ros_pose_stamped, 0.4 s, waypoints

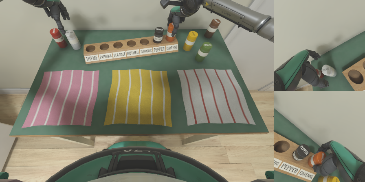R 671 -171 84, 0 0 -100, 100 9 0, 37, tips 15 18 124, 23 70 126, 7 70 125, -10 43 56, -22 42 51. L 644 321 135, 0 0 -100, -99 -14 0, 83, tips 15 2 124, 24 -96 126, 7 -96 125, -10 -40 66, -21 -39 59. Base. Head 0 55. Camera 122 0 481, 47 0 -88, 0 -100 0
right_pose: {position: {x: 0.6709, y: -0.1715, z: 0.0844}, orientation: {x: -0.676, y: -0.737, z: 0.003, w: 0.000}}
right_gripper: {position: 0.0366}
right_thumb: {thumb_x: 0.0151, thumb_y: 0.0183, thumb_z: 0.1240}
right_index: {index_x: 0.0235, index_y: 0.0699, index_z: 0.1256}
right_middle: {middle_x: 0.0067, middle_y: 0.0699, middle_z: 0.1250}
right_ring: {ring_x: -0.0100, ring_y: 0.0431, ring_z: 0.0560}
right_little: {little_x: -0.0220, little_y: 0.0419, little_z: 0.0509}
left_pose: {position: {x: 0.6437, y: 0.3206, z: 0.1350}, orientation: {x: 0.754, y: -0.657, z: 0.002, w: 0.001}}
left_gripper: {position: 0.0833}
left_thumb: {thumb_x: 0.0154, thumb_y: 0.0023, thumb_z: 0.1244}
left_index: {index_x: 0.0235, index_y: -0.0960, index_z: 0.1256}
left_middle: {middle_x: 0.0068, middle_y: -0.0959, middle_z: 0.1249}
left_ring: {ring_x: -0.0100, ring_y: -0.0400, ring_z: 0.0658}
left_little: {little_x: -0.0213, little_y: -0.0389, little_z: 0.0594}
base: {forward: 0.0000, left: 0.0000, turn_left: 0.000}
head: {pan: 0.000, tilt: 0.961}

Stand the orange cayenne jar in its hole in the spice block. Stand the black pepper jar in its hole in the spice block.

right_pose: {position: {x: 0.6711, y: -0.1721, z: 0.0738}, orientation: {x: -0.676, y: -0.737, z: 0.003, w: 0.000}}
right_gripper: {position: 0.0215}
right_thumb: {thumb_x: 0.0168, thumb_y: 0.0384, thumb_z: 0.1193}
right_index: {index_x: 0.0226, index_y: 0.0593, index_z: 0.1226}
right_middle: {middle_x: 0.0064, middle_y: 0.0600, middle_z: 0.1213}
right_ring: {ring_x: -0.0101, ring_y: 0.0433, ring_z: 0.0559}
right_little: {little_x: -0.0216, little_y: 0.0419, little_z: 0.0509}
left_pose: {position: {x: 0.6435, y: 0.3206, z: 0.1352}, orientation: {x: 0.754, y: -0.657, z: 0.003, w: 0.000}}
left_gripper: {position: 0.0829}
left_index: {index_x: 0.0235, index_y: -0.0962, index_z: 0.1255}
left_middle: {middle_x: 0.0067, middle_y: -0.0961, middle_z: 0.1249}
left_ring: {ring_x: -0.0101, ring_y: -0.0399, ring_z: 0.0658}
left_little: {little_x: -0.0207, little_y: -0.0391, little_z: 0.0587}
base: {forward: 0.0002, left: 0.0000, turn_left: 0.000}
